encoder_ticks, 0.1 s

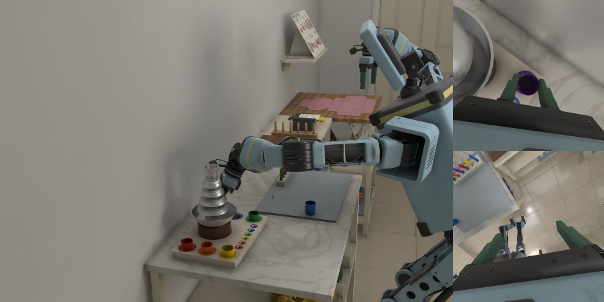R joints 161 58 -92 107 -56 114 -123, 386 -302 1196, 0 1 -100, 0 -100 -1, 110. L joints 124 50 -111 79 68 -63 75, 661 444 875, 39 29 -87, 61 -79 1, 39. Torso joints 392. Base. Camera -383 1779 1676, 56 -76 -34, -81 -58 -4
3876,2703,1003,3266,1414,3350,647,110,3454,2621,785,2943,2818,1326,2906,39,392,0,0,2048

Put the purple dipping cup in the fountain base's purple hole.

3876,2703,1003,3266,1415,3350,647,110,3444,2620,787,2932,2821,1333,2898,34,392,0,0,2048
